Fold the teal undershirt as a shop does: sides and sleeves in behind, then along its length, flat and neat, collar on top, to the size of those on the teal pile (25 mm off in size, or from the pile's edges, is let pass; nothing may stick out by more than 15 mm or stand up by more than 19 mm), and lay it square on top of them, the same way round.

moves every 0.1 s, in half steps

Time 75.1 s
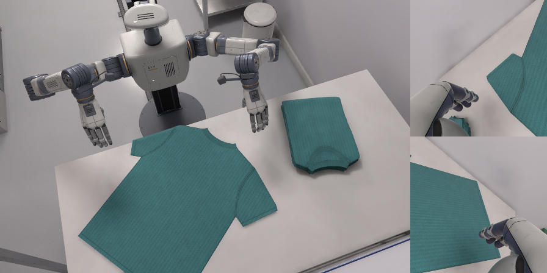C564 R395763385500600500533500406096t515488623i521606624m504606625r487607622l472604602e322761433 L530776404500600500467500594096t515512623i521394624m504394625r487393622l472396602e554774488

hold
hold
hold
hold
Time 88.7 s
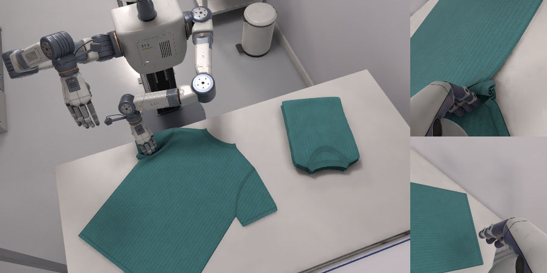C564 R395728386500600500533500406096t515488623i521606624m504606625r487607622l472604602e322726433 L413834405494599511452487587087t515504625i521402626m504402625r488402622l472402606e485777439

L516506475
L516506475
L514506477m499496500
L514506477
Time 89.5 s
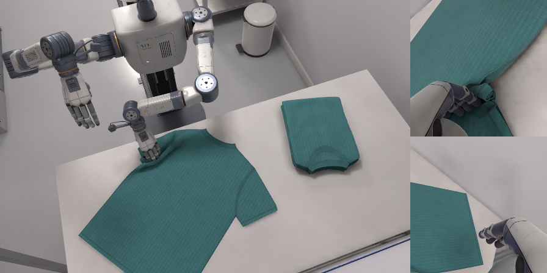C564 R395728385500600500533500406096t515488623i521606624m504606625r487607622l472604602e322726433 L418834397494599511452487587087t515504625i521403625m504402625r488402622l472402606e488777439

L503506495
hold
Lm500497501
hold
L500500498500500500500t500490500i500510500m500509500r500511500l501506502
L500496500500498500500t500489500i500512500m500511500r500512500l501507503
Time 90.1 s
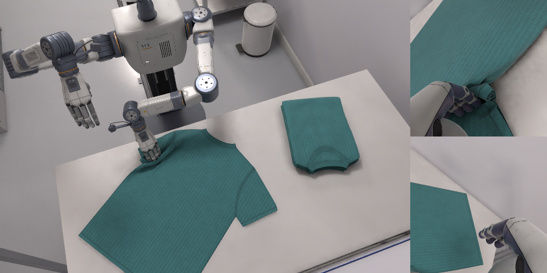C564 R395728385500600500533500406096t515488623i521606624m504606625r487607622l472604602e322726433 L418833397494599511452488587082t515502625i521405626m504404626r488405622l472403606e488776439

L502490500500496500500t500490500i500511500r500512500l500507503
L501478502498494500500t500490500i500511500m500512500r500512500l500516502
L500474502496492499500t500490500i500511500m500512500r500511500l500514501
L497480503495492497500t500491500i500505500m500511500r500505500l500510499
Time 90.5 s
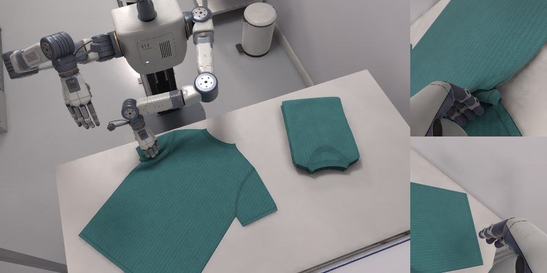C564 R395728385500600500533500406096t515488623i521606624m504606625r487607622l472604602e323726433 L418830397494599509448489585052t515488625i521421626m504420626r488422622l473421610e488775439

L498486501495490497500t500498500i500504500r500503500
L498494501497490497500t500498500l500501500
L497500503497488497500t500501500i500501500r500502500
L497502503497488497500t500494499i500504499m500502499
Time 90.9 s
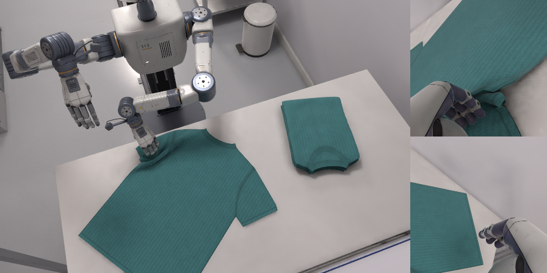C564 R395728385500600500533500406096t515488623i521606624m504606625r487607622l472604602e323726433 L418828398496600505441493581044t515484625i521425626m504426626r488425622l473423609e485774439

L496502501497488497500t500497500i500501500m500500499
L496504501497488497500
L496506501497490497500m500499500
L496506501497490497500
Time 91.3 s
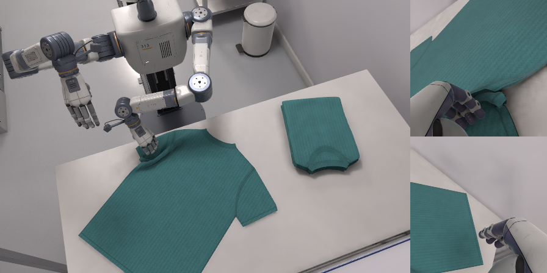C564 R395728385500600500533500406096t515488623i521606624m504606625r487607622l472604602e323726433 L417829398498600502435497576040t515481625i521426626m504426625r488425622l473423609e481775439

L496506501499492498500
L496504501499494498500
L498504500
L500502500500498500500
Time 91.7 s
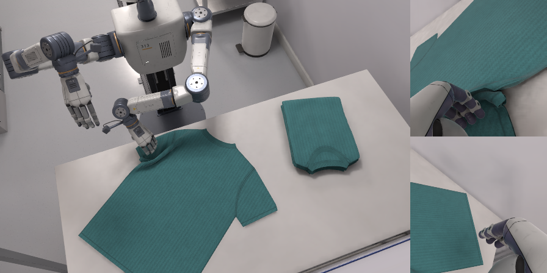C564 R395728385500600500533500406096t515488623i521606624m504606625r487607622l472604602e323726433 L416830398499600501431499572040t515481625i521426626m504426625r488425622l473423609e479776439

hold
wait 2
L498502501
L496506501
L493508503499500498500
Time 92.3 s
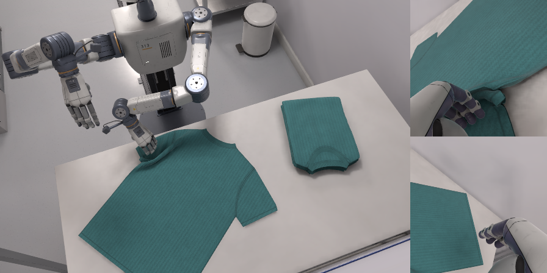C564 R395728385500600500533500406096t515488623i521606624m504606625r487607622l472604602e322726433 L416830398499600501431498572040t515481625i521426626m504426625r488425622l473423609e478776439

L491508502
L491508502
L494508501
L494510501498500500500
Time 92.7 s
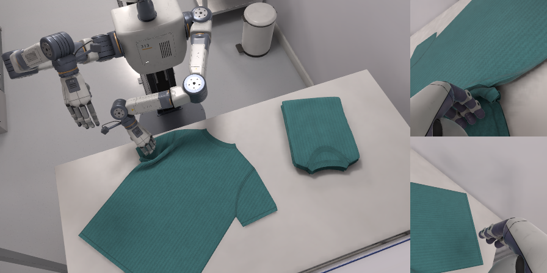C564 R395728385500600500533500406096t515488623i521606624m504606625r487607622l472604602e322726433 L414832398500600500431500572040t515481625i521426626m504426625r488425622l473423609e476777439

L493510503
L493508503
L498506501
L500508500
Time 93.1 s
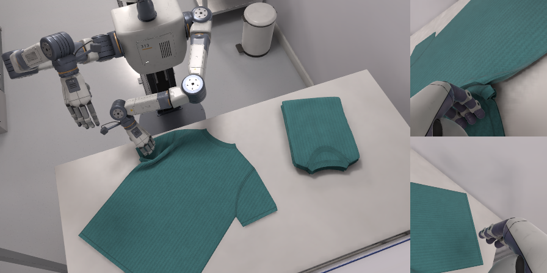C564 R395728385500600500533500406096t515488623i521606624m504606625r487607622l472604602e322726433 L413834399500600500431500572040t515481625i521426626m504426625r488425622l473423609e475778440

L500508498e498496500
L500506500e498500500
L500506500e498512501
L500508500e500516502
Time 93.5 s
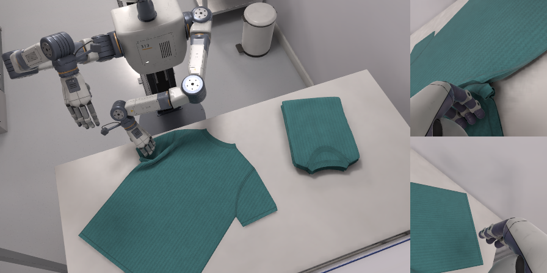C564 R395728385500600500533500406096t515488623i521606624m504606625r487607622l472604602e322726433 L413835399500600499431501572040t515481625i521426626m504426625r488425622l473423609e475779440

L500500500
hold
hold
hold
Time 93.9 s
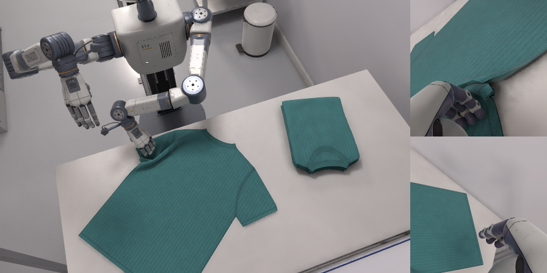C564 R395728385500600500533500406096t515488623i521606624m504606625r487607622l472604602e323726433 L413835399500600500431500572040t515481625i521426626m504426625r488425622l473423609e475779440

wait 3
L500502500
L500504500i500499500
L500506500
hold
Lm500500501
hold
L500506500t499500500
Lt499500499
hold
Lm501499500
hold
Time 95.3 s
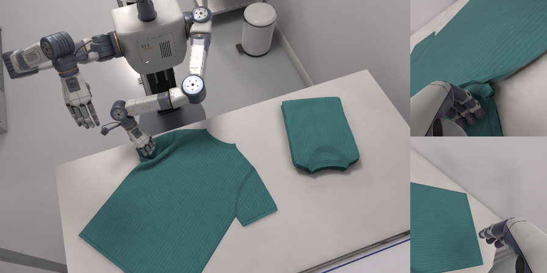C564 R395728385500600500533500406096t515488623i521606624m504606625r487607622l472604602e323726433 L413835399500600499431501572040t515481624i521426625m505426625r488425622l473423609e475780440

Li500501499m500501500r500501500l500501500
Lt500496500i500505500m500504500r500505500l500505500
L500506500i500504500
L500506500m500504500r500505500l500505500
Lt500497500i500504500m500504500r500505500l500505500
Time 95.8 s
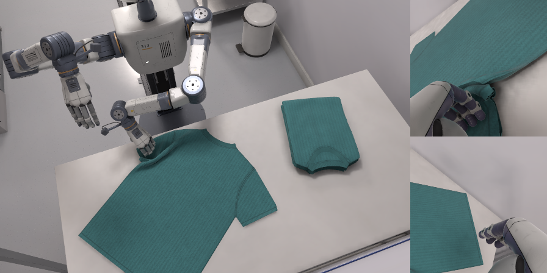C564 R395728385500600500533500406096t515488623i521606624m504606625r487607622l472604602e323726433 L413835398500600499431501572033t515478624i521429625m504430625r488430622l472428609e475780440

Lt500497500i500504500m500504500r500505500l500505500
Lt500497500i500504500m500504500r500505500l500505500
L500508500t500497500i500504500m500504500r500505500l500505500
Lt500497500i500504500r500505500l500505500
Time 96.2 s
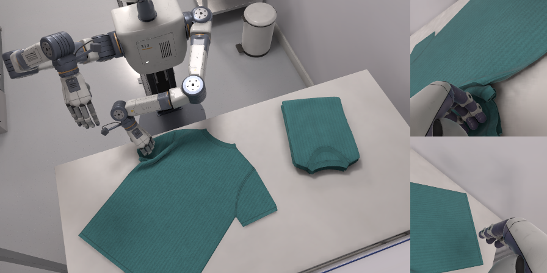C564 R395728385500600500533500406096t515488623i521606624m504606625r487607622l472604602e323726433 L413835398500600499431501572025t515475624i521434625m504435625r488437622l472436609e475780440

Lt500496500i500504500m500504500r500505500l500505500
L500506502t500501500i500504500r500505500l500505500
Li500504500m500503500r500505500l500505500
Li500504501m500503501r500505500l500505500
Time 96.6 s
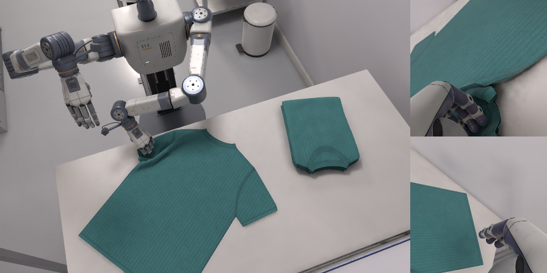C564 R395728385500600500533500406096t515488623i521606624m504606625r487607622l472604602e323726433 L413835398500600499431501572020t515474624i521439625m504439624r488444622l472442609e475780440

L498508501i500504501m500503501r500506500l500506500
L498508501i500505500m500504500r500506500l500506500
L498508501i500507499m500505500r500506500l500506500
Li500506499m500505500r500505500
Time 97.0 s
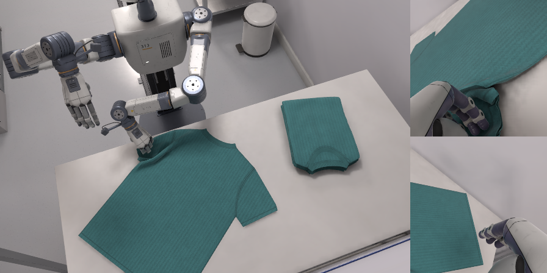C564 R395728385500600500533500406096t515488623i521606624m504606625r487607622l472604602e323726433 L413835398500600499431501572015t515475624i521445625m504445625r488451622l472449610e475780440

Li500505500m500504500l501503500
Li500503500m500504500
Li500504500m500504500
Li500504500m500504501
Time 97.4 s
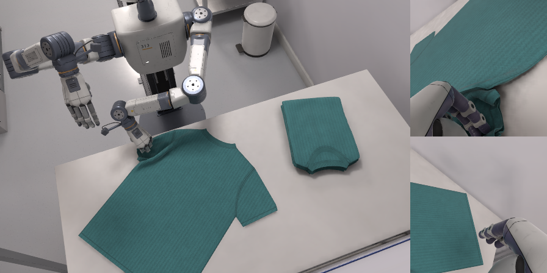C564 R395728385500600500533500406096t515488623i521606624m504606625r487607622l472604602e323726433 L413835398500600499431501572010t515475624i521450625m504450625r488453622l473451610e475780440

Lm500503501
Lt501488499i500503499m499500500
Lt503473493i499510496m500503498
Lt505461485i498516492m500507496
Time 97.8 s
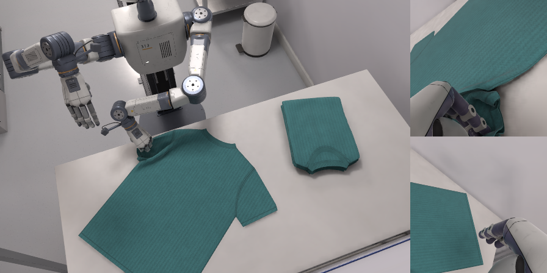C564 R395728385500600500533500406096t515488623i521606624m504606625r487607622l472604602e323726433 L413835399500600499431500572001t515469624i521454624m504453624r488453622l473451609e475780440

Lt505461482i497519490m501509496
Li497520489m502510495
Lt505461481m503510495
hold
Lt505461481
hold
hold
Lt505461480
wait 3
L500508498
hold
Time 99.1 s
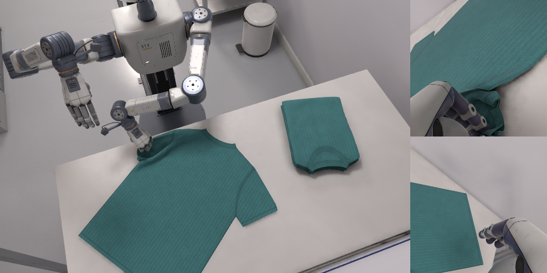C564 R395728386500600500533500406096t515488623i521606624m504606625r487607622l472604602e323726433 L413835399500600499431500572000t515466624i521452625m503454624r488453622l473451610e475780440

hold
hold
L500506500
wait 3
L500498500
L500492500
L500484500
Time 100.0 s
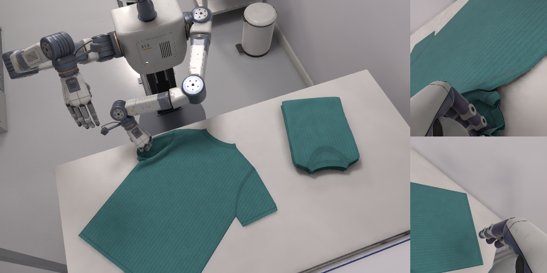C564 R395728385500600500533500406096t515488623i521606624m504606625r487607622l472604602e323726433 L413835399500600500431500572000t515466624i521452625m503454625r488453622l473451609e475779440

L500476502
L499470506
L498470510
L497472512500502498500
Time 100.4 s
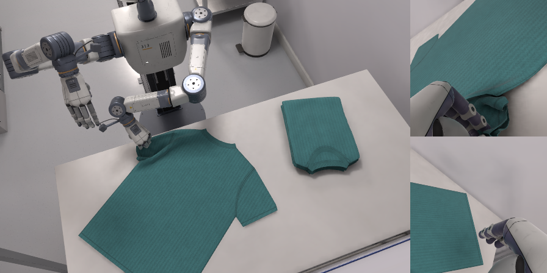C564 R395728385500600500533500406096t515488623i521606624m504606625r487607622l472604602e323726433 L413829400500600499431500572000t515465624i521451625m503454625r488453622l473451609e475777439

L497474514500504498500
L496476518500504500500
L494478523500504500500e504486499
L495480528500504500500e507472497
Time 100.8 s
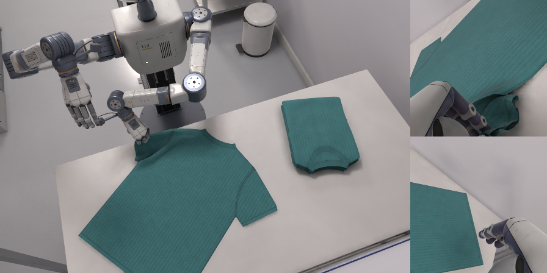C564 R395728385500600500533500406096t515488623i521606624m504606625r487607622l472604602e322726433 L412823404501600499433501574000t515465624i521451625m503454625r488453622l473451609e476774439

L495480532502504500500e505466497
L496482534502504500500e500476498
L495482538502504500500e502470499
L495488538500504500500e500470498
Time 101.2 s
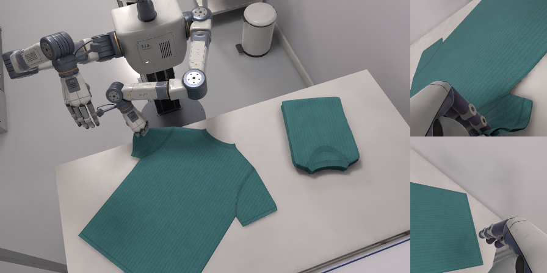C564 R395728385500600500533500406096t515488623i521606624m504606625r487607622l472604602e323726433 L411819411500600500435500576000t515465624i521451625m503454625r488453622l473451609e477768439

L496492534e498482500
L496494526502502500500e498494500
L495498519502502500500e498498501
L498498510
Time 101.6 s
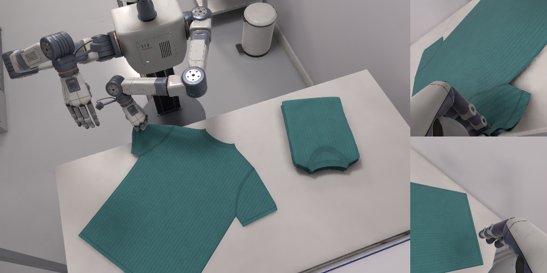C564 R395728385500600500533500406096t515488623i521606624m504606625r487607622l472604602e323726433 L410818417500600500436500577000t516465624i521451625m503454625r488453622l473451609e476765439

hold
hold
hold
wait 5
R502502499500500498500
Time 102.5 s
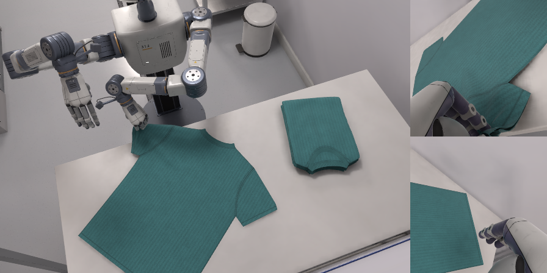C564 R395728385500600500533500406096t515488623i521606624m504606625r487607622l472604602e323726433 L410818417500600500437500577000t516465624i522451625m503454625r488453622l473451609e476765439

R507504497501502494500
R513506497504504491500
R517506496507504487500
R524508493509506481500
